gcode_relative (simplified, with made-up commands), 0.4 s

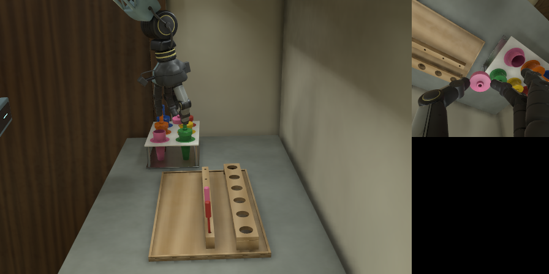R 699 31 196, 18 4 -98, -26 97 -1, 43, tips 0 -35 175, 30 95 176, 0 32 177, -30 99 175. Camera 508 -1234 570, 20 92 -33, 98 -22 -2

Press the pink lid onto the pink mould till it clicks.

G91 G1 X-38.5 Y62.5 Z-7.2 A2.1 B-6.6 C12.5 S27.9
